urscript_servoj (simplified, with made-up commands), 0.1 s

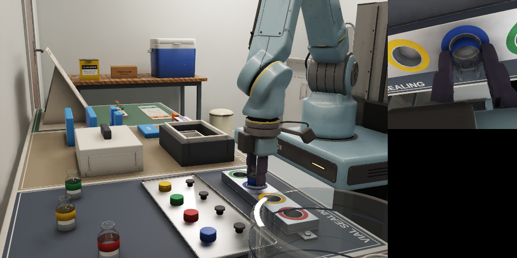R joints -35 37 1 119 -8 28 30, 419 255 42, 0 0 -100, 0 -100 0, 28. Torso joints 504. Camera 778 872 308, -33 -91 -23, -94 34 1
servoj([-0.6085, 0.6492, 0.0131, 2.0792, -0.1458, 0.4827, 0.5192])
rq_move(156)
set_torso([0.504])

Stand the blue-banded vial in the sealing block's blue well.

rq_move(120)
